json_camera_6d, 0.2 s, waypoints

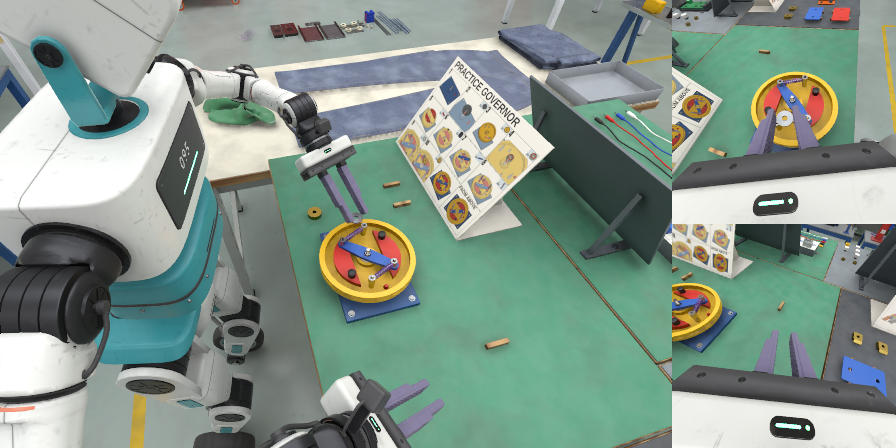R 135 258 539, 67 6 74, 54 64 -55, 21. L 45 -24 825, 48 87 10, -78 48 -40, 31. Base. Camera 735, 0 -65 -76
{"right": {"position": [0.135, 0.258, 0.539], "rotation": [0.502, -0.768, -0.398, 0.541, 0.638, -0.548], "gripper": 0.021}, "left": {"position": [0.045, -0.024, 0.825], "rotation": [0.402, -0.111, -0.909, -0.781, 0.478, -0.403], "gripper": 0.031}, "base": [0.000, 0.000, 0.000]}

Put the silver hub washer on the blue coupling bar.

{"right": {"position": [0.135, 0.258, 0.539], "rotation": [0.502, -0.768, -0.398, 0.542, 0.638, -0.547], "gripper": 0.021}, "left": {"position": [0.061, 0.013, 0.801], "rotation": [0.347, -0.081, -0.934, -0.842, 0.413, -0.348], "gripper": 0.026}, "base": [0.000, 0.000, 0.000]}
